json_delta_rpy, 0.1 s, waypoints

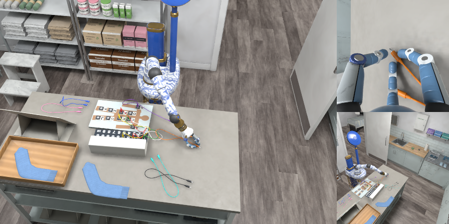R 635 392 27, 28 65 -71, -30 -64 -71, 24, tips 0 -20 146, 17 10 147, -17 10 147. Base. Camera 1857 306 1796, -64 -6 -76, -11 99 1

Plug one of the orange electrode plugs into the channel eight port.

{"arm": {"position": {"x": -0.1, "y": 0.4, "z": -11.2}, "rotation": {"roll": 0.1, "pitch": -0.1, "yaw": -0.2}, "thumb": {"thumb_x": 0.0, "thumb_y": -0.3, "thumb_z": 0.2}, "index": {"index_x": 1.1, "index_y": 0.0, "index_z": -0.6}, "middle": {"middle_x": 0.3, "middle_y": 0.6, "middle_z": -0.5}}, "base": {"forward": 0.2, "left": 0.0, "turn_left": 0.0}}
